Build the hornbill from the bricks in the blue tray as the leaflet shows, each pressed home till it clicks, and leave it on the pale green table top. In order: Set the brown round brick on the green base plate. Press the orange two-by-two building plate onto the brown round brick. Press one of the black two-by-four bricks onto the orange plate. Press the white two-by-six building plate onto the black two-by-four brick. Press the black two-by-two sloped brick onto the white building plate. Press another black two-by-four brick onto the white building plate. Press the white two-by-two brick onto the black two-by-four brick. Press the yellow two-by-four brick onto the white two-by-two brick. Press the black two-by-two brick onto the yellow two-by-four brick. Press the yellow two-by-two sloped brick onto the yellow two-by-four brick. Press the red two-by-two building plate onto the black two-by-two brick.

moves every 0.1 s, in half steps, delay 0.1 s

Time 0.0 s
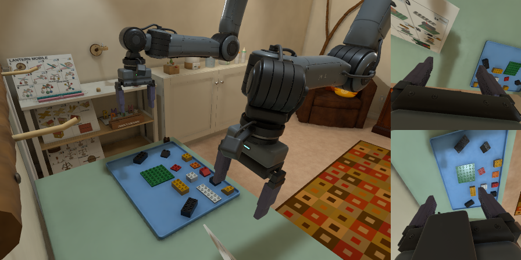C527 R454577441499600493581505559094e530533495 L523580340486599501437490577094e593530397

hold
B500497499
B500489497
B501479494
B501469491
B501459489
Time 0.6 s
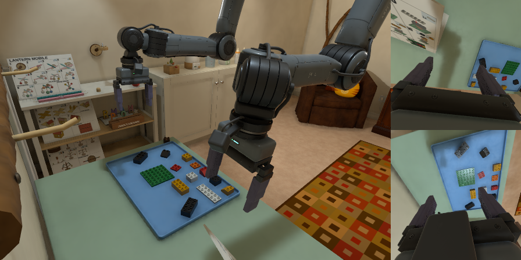C527 R450577447499600493582505558094e527533499 L518580345486599501438490578094e589530401

B500451487
B500445485
B501440483
B501437482
B501435482
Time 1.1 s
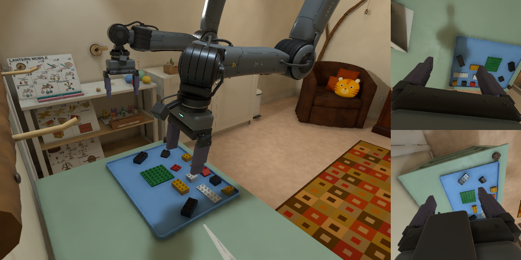C527 R431577479498600493585505553094e512533525 L493580374486599502442490581094e569530423

B501434482
B501436482
B500440483
B500445485
B501452487
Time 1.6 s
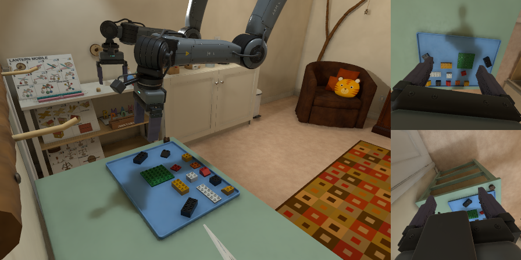C527 R411577519498600493588505547094e495533559 L466580409486599503448490585094e545530453

B501459488
B501468491
B500478494
B500488496
hold
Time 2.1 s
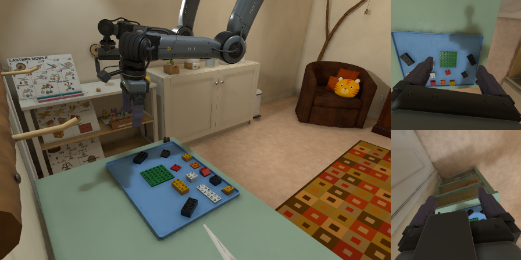C527 R402577540498600493590505544094e486533579 L452580428486599504451490587094e531530472

hold
hold
hold
hold
R500502500 L500502500
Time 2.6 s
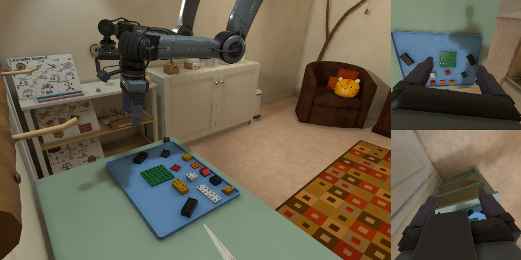C527 R402577540498600493590505544094e486533580 L452580428486599504451490587094e531530473

R500512500e500512500 L500512500e500512500
R500528500e500528500 L500528500e502528499
R502540499e500540500 L500540500e500540500
R502548499e502542499 L502548499e498542504
R500550500e502542499 L500550500e496540505
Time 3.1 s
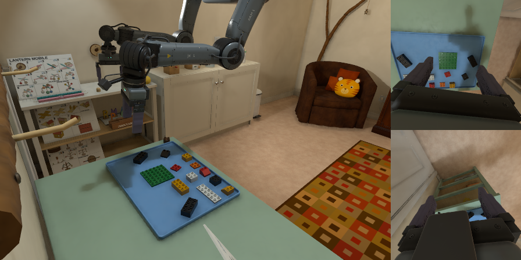C527 R402584540498600493590505544094e486538580 L452587428486599504451490587094e531536473

R500544500e500540500 L500546500e500540503
R500540500e500540500 L500540500e500540500
R500540500e500540500 L500540500e500540500
R500542500e500540500 L500540500e500540500
R500540500e500540500 L500540500e500540500
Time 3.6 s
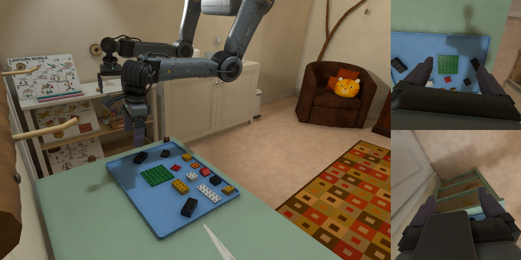C527 R402597540498600493590505544094e486550580 L452599428486599504451490587094e530547474

R500538500e500540500 L500538500e502540499
R500536500e500540500 L500536500e500540497
R500530500e498540501 L500530500e504540492
R500516500e498530501 L500516500e504530492
R500504500
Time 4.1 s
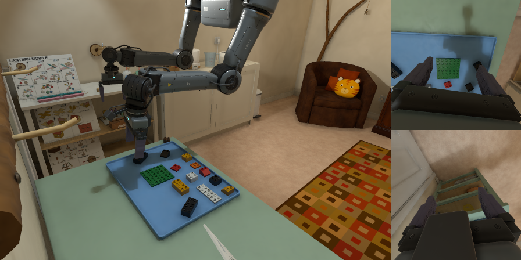C527 R402607540498600493590505544094e486561580 L452609428486599504451490587094e530558473

hold
hold
hold
L500502500
hold
L499500498498504501500
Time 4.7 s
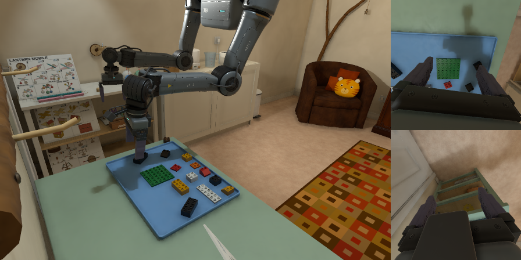C527 R402607540498600493590505544094e486563580 L452609428486599504451490587094e531560473

L499498498497508500500
L498498497496514501500
L497496492493520500500
L497496492490526500500
L494494492488532501500
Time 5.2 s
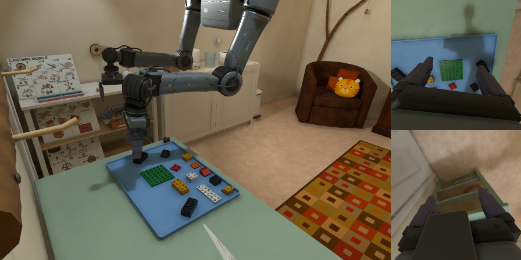C527 R402607540498600493590505544094e486563580 L452608427486599501463494593094e531560472

L494494492488538501500
L491492492486544501500
L490490490483550500500
L490490490482556499500
L488490491479560498500
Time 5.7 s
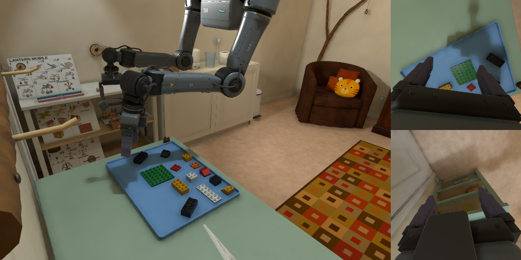C527 R402607540498600493590505544094e486563580 L449606425484599493505508600094e534560471

L484486492477566500500
L482484493476570498500e505500494
L482484496475574496500e504500492
L479484498472578493500
L480486503471582492500
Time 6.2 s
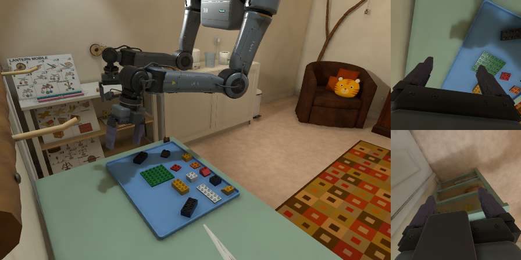C527 R402607540498600493590505544094e486563580 L444602423479596483566527570094e536561468

L481484504468586491500
L478482511467590490500
L479484516466590488500e514500492
L477484520463594488500e512500493
L476486525462596486500e516502491
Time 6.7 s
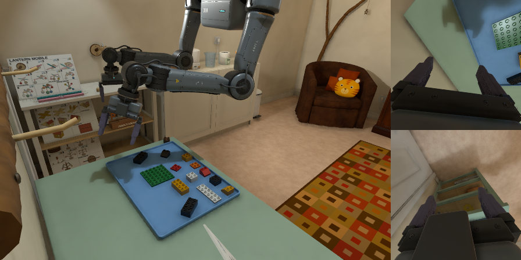C527 R402607540498600493590505544094e486562580 L439597426469592474595528486094e541561465

L480486530459598486500e516502488
L482488536458600484500e519502488
L484490542457600482500e519500488
L486492548455602484500e517500490
L489494553455602484500e520500490
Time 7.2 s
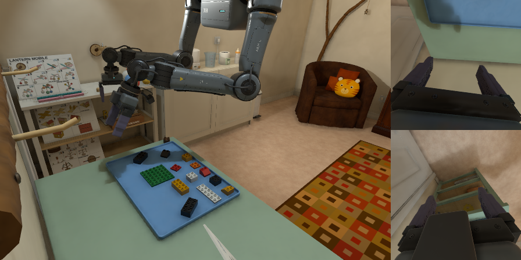C527 R402607540498600493590505544094e486563580 L433594436457586473541492409094e545561461

L496498555452602483500e519500488
L500498560454602485500e519500488
L505502564454600485500e518500491
L511506564452600486500e520498490
L516508568453600488500e520498490
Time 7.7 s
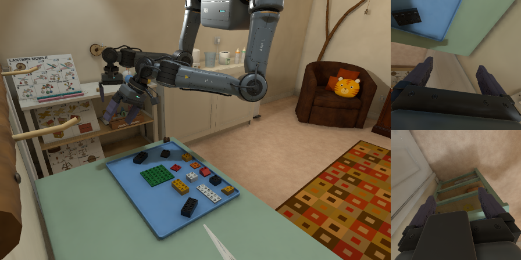C527 R402607540498600493590505544094e486563580 L433593453447583482447451430094e551561457

L520510567454598489500e518498491
L525510566456596491500e518500491
L532514566457594492500e518498491
L538514564461592494500e518498491
L539514563462590496500e517498492
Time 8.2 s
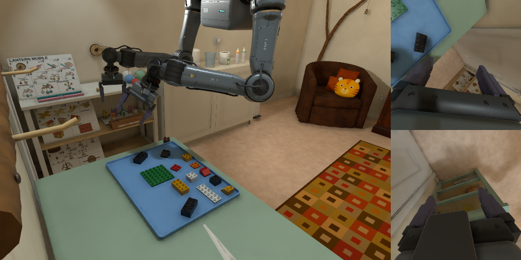C527 R402607540498600493590505544094e486563580 L441597471445583497419447524094e556560454

L543516558463588498500e514498492
L546516555466584498500e514498492
L548516551469580498500e512496493
L550516547472576499500e512496493
L550514543474572502500e512496493
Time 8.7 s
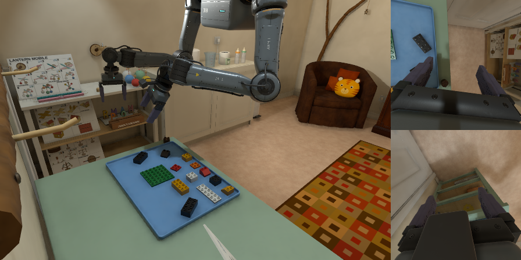C527 R402607540498600493590505544094e486563580 L454601487450586513468468589094e560559451

L550514540477570502500e512498493
L549514536478564501500e508498494
L547512530481558502500e508496494
L545510526484554502500e508496494
L541508522487550502500e506498495
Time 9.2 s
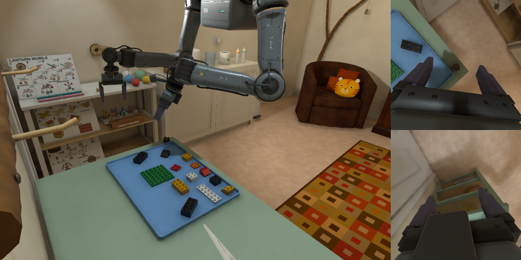C527 R402607540498600493590505544094e486563580 L468604496459589522528489595094e564558448

L537508520490544503500e505498496
L532508516491536502500e505498496
L530506513493530500500e503498498
L523504510496526501500e503498498
L518504507496520501500e502498499
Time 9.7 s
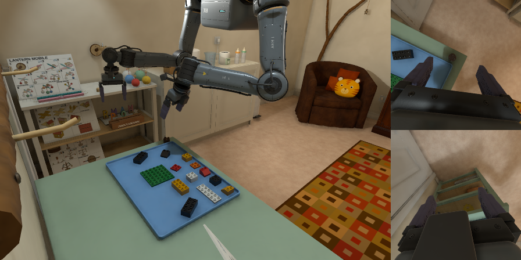C527 R402607540498600493590505544094e486563580 L477606501467590528561498579094e566558447

L512502503496514501500
L505500504
L501500502500502500500
hold
hold
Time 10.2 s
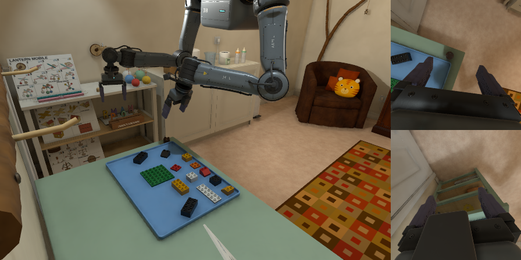C527 R402607540498600493590505544094e486563580 L479606502469591529568500573094e566557447

hold
L484512505499500498460
L469528508499500498460
L463554510499500498460
L466576508499500498460
L476586505499500498470
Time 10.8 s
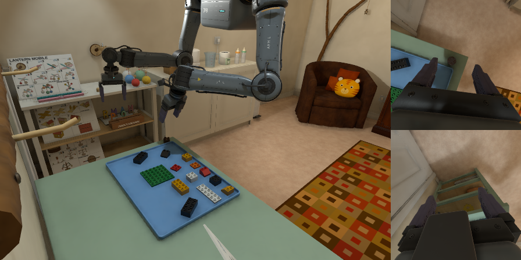C527 R402607540498600493590505544094e486563580 L473615504471591528569500573068e562559449

L487584502e497504510
L494566502
L498544501e495498494
L499522498e494496489
hold
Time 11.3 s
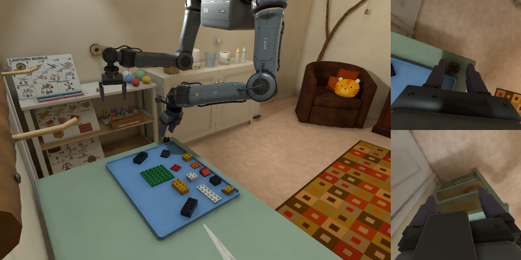C527 R402607540498600493590505544094e486563580 L470633505471592528569500573046e559559450

hold
hold
hold
L500510500
L500522500e490496490
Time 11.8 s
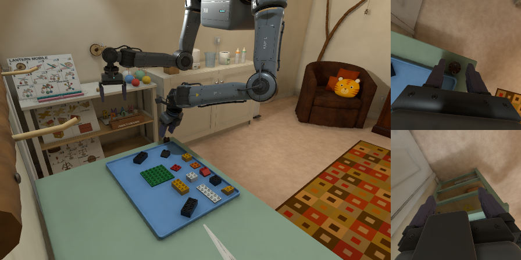C527 R402607540498600493590505544094e486563580 L470634505471592528569500573046e559559450

L500530500e481492482
L499530498e480490483
L500524497e483492488
L502516499e488496491
L500508500
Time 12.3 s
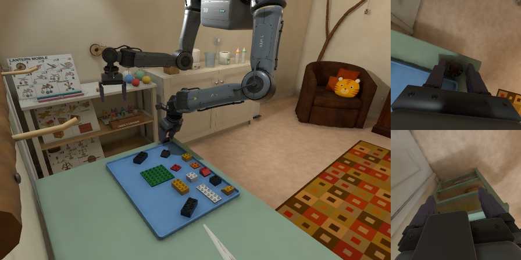C527 R402607540498600493590505544094e486562580 L470641504471592528569500573046e555557446

hold
hold
L500500500500502500472
hold
hold
hold
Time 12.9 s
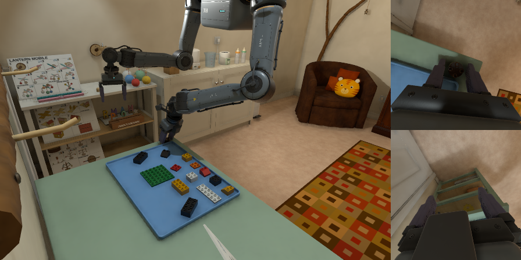C527 R402607540498600493590505544094e486563580 L470641504471592528569500572046e554557446

hold
hold
L500496500
L499482496500498500500
L499466486500494500500
